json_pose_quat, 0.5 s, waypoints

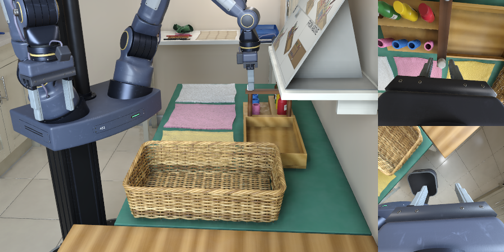R 376 -340 276, 0 0 -100, 1 -100 0, 70. L 432 375 167, 4 4 -100, 57 -82 -1, 40. Base. Camera 1232 -805 611, -63 67 -39, 74 67 -4
{"right": {"position": [0.376, -0.340, 0.276], "rotation": [0.001, 1.000, 0.003, 0.001], "gripper": 0.070}, "left": {"position": [0.432, 0.375, 0.167], "rotation": [0.012, -0.954, -0.298, -0.026], "gripper": 0.040}, "base": [0.000, 0.000, 0.000]}

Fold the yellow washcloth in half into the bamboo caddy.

{"right": {"rotation": [0.001, 1.000, 0.003, 0.002]}, "left": {"position": [0.432, 0.375, 0.181], "rotation": [0.013, -0.954, -0.298, -0.025]}}
